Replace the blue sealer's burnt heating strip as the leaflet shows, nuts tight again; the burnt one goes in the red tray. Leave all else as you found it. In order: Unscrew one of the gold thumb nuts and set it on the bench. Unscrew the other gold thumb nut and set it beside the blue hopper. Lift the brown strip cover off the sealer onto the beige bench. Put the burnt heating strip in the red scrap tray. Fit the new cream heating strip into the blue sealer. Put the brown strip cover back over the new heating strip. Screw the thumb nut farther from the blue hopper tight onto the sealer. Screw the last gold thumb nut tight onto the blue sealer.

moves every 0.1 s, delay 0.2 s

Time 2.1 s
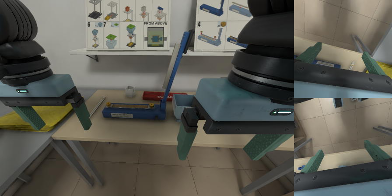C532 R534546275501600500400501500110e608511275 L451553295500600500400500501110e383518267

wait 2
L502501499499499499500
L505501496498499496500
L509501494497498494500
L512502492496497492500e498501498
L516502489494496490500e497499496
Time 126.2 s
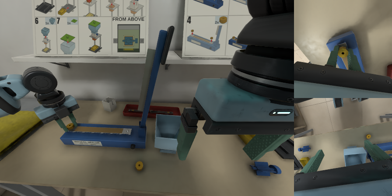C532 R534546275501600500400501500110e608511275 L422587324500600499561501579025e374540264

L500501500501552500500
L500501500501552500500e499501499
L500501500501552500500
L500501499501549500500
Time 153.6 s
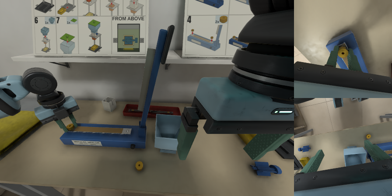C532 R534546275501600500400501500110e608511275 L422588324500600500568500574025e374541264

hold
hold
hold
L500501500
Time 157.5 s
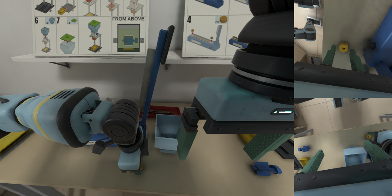C532 R534546275501600500400501500110e608511275 L496598292512599499506500600038e413540292

hold
hold
L500500500500500500462
hold
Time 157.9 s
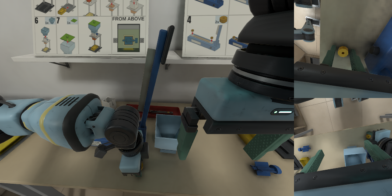C532 R534546275501600500400501500110e608511275 L496603292512599499505500600038e413542292

hold
hold
hold
hold
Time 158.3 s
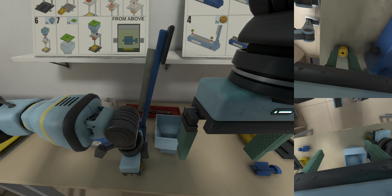C532 R534546275501600500400501500110e608511275 L496603292512599499505500600025e413542292

L500493500e498492499
L499485501
L494476505501499499500
L488471510502498499500
L481473516502497499500
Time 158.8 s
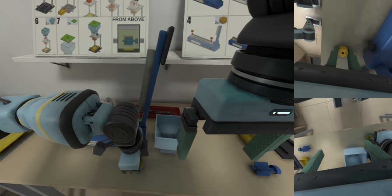C532 R534547275501600500400501500110e608511275 L496598293512599499505500600025e413540292

L477478521502496499500
L477481526502496499500
L480484529e486494492
L487488533500501501500e498495498
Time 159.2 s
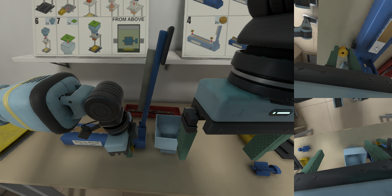C532 R534547275501600500400501500110e608511275 L489588299514599503501497600025e405535288

L493492535498503501500e506499503
L499496531498504501500e512499506
L502499523498504501500
L501500512499503501500
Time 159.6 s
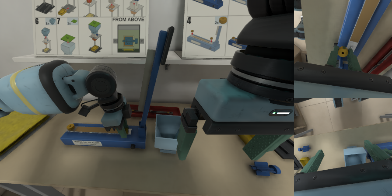C532 R534547275501600500400501500110e608511275 L483583314514599502501498600025e403534287

L500502504
L500503500
hold
L500502500
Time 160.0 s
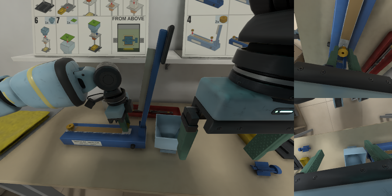C532 R534546275501600500400501500110e608511275 L483583320512599499506500600025e406534288

hold
L500501500
hold
hold
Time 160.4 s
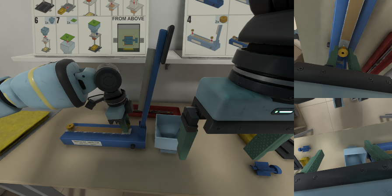C532 R534546275501600500400501500110e608511275 L483583320512599499505500600025e406534288

L500501500
L500502501
L500504501
L500506500
L500507500
L500506500
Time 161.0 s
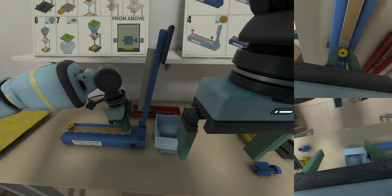C532 R534546275501600500400501500110e608511275 L483585320512599499505500600025e406535289

hold
hold
L500502500503519500500
L500502500505538500500
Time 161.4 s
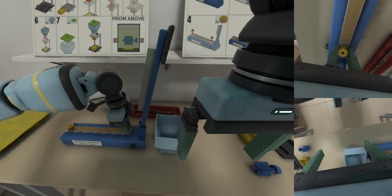C532 R534546275501600500400501500110e608511275 L483586320512599499505500600025e406536289

L500502500506545500500e499504500
L500502499508546500500
L500502499508546499500
L500501499507546499500e497503499
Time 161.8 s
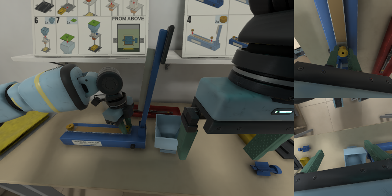C532 R534546275501600500400501500110e608511275 L483587320512599497548496587025e407538289

L500501499507547499500
L500501499507547499500
L500501499507546498500e497503499
L500501499506546498500
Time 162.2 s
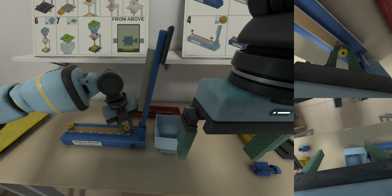C532 R534546275501600500400501500110e608511275 L483587320511599499593490535026e407539289

L499501498506546499500
L499501498506543499500
L499501498503527499500
L499501499500506500510
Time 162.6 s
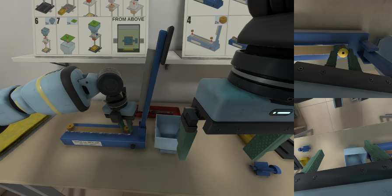C532 R534546275501600500400501500110e608511275 L483587320512599500594489466026e406541290

L499501499497480500500e498497499
L500501499494459499500
L500500500493450499500e499495499
L500499500493448500500
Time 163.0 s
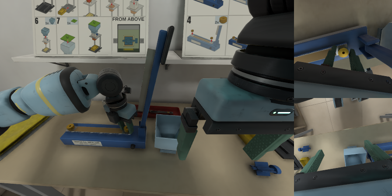C532 R534546275501600500400501500110e608511275 L483587320512599500586490451035e406541289

L500499500493448500500
L500500500493449500500e499495499
L500500501493449500500
L500500500493448500500
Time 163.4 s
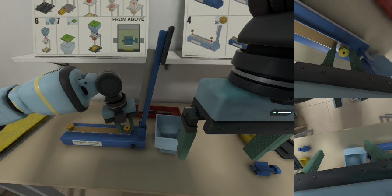C532 R534546275501600500400501500110e608511275 L483587320512599499593489534036e406540289

L500500500493448500500e499496499
L500500500493448500500
L500500500493448500500e500493499
L500500500493449500500
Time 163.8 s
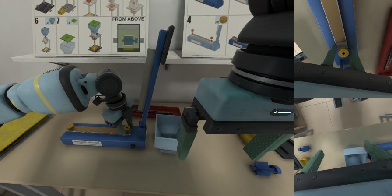C532 R534546275501600500400501500110e608511275 L483587320512599499541496591036e406538289

L500500500493449500500
L500500500493448500500e500494499
L500500500493448500500
L500500500493449500500e500494499
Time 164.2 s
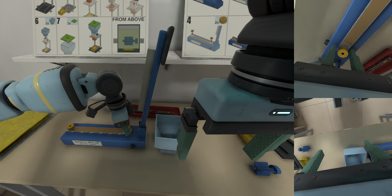C532 R534546275501600500400501500110e608511275 L483587320512599499464505593036e406536289

L500500500493449500500
L500499500494448500500e501492499
L500500500494448500500
L500500500493448500500e501492498
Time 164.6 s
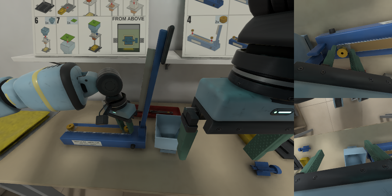C532 R534546275501600500400501500110e608511275 L483587320512599499413511548036e406533288

L500500500493448499500
L500498500494452499500
L500498500496471500500
L500499500499490500500
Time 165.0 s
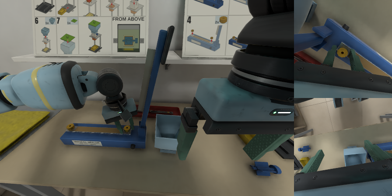C532 R534546275501600500400501500110e608511275 L483587320512599499409511460036e406530288

hold
L500500500500500500464
hold
hold
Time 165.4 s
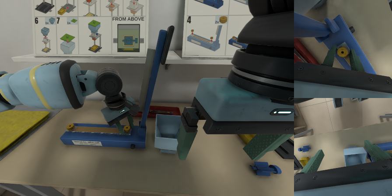C532 R534546275501600500400501500110e608511275 L483587320512599500423510437036e406529287

hold
hold
hold
L500501500503523500500e500500500
L500501500506545500500
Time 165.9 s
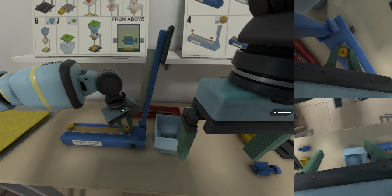C532 R534546275501600500400501500110e608511275 L483587320512599500423509437026e406529287

L500501500507551500500
L500501500507551499500e496506500
L500501500507552499500
L500501499507552499500
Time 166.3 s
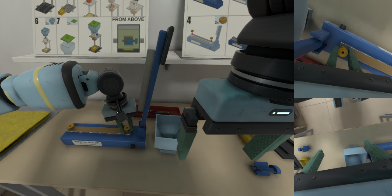C532 R534547275501600500400501500110e608511275 L483587320511599499401511495026e407531288

L499501499507552499500e497507500
L499501499507552499500
L499501499506552500500
L499501500506552500500e500505501
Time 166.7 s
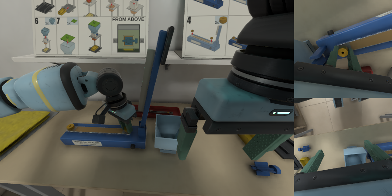C532 R534547275501600500400501500110e608511275 L483587320512599500428509569026e406534288

L500501500506552500500
L500500500507551500500
L500500500508552500500e498506500
L500500500508552500500
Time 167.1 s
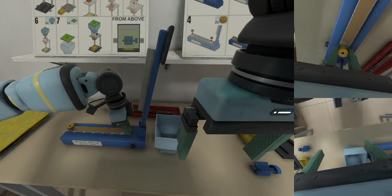C532 R534546275501600500400501500110e608511275 L483587320512599499489503599025e406536289

L500500500508552500500e499504500
L500500499509552499500
L500500499509552498500e497503499
L500500499508552498500
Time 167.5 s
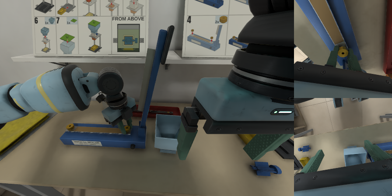C532 R534546275501600500400501500110e608511275 L483587320511599497571494571025e407538289

L500500499508552499500
L499500499508552499500e497504499
L499500499507552499500
L499500499506548499500
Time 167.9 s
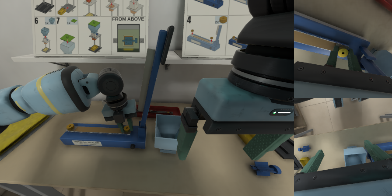C532 R534546275501600500400501500110e608511275 L483587320511599499599489508026e407540290

L499500499503530499500
L499499499501507499510e498498499
L499499499497479499500
L499499499494458499500
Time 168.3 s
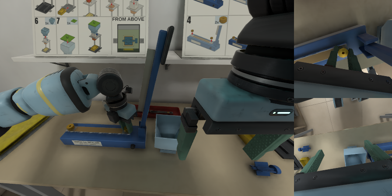C532 R534546275501600500400501500110e608511275 L483587320512599499583490445026e407542290

L500501500493450500500e499495499
L500501500493448500500
L500499500493448500500
L500499500493448500500e501495500
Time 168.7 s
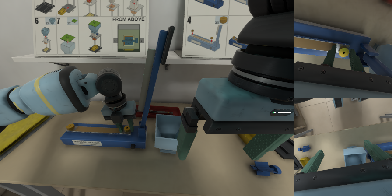C532 R534546275501600500400501500110e608511275 L483587320512599499599488504036e406541289

L500500501494448500500
L500500500494449500500
L500500500493449500500e500493499
L500500500493448500500
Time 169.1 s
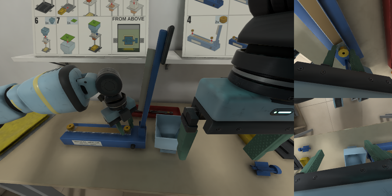C532 R534546275501600500400501500110e608511275 L483587320512599500573491568036e406539289

L501499500493448500500
L500500500493448500500e500494499
L500500500493448500500
L500500500493449500500
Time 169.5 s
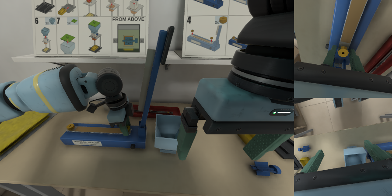C532 R534546275501600500400501500110e608511275 L483587320512599499493501600036e406537289

L500500500493449499500e500494499
L500500500493448499500
L500500500493448500500
L500500500493448500500e500494499
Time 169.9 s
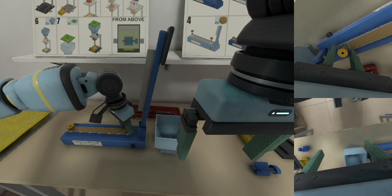C532 R534547275501600500400501500110e608511275 L483587320512599499431509572036e406534288

L500500500493449500500
L500500500493449500500e502492498
L500500500493448500500
L500499500494452500500
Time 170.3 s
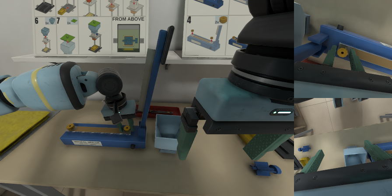C532 R534546275501600500400501500110e608511275 L483587320512599499401512490036e406532288

L500500500496471500500
L500500500499490500500
hold
L500500500500500500464
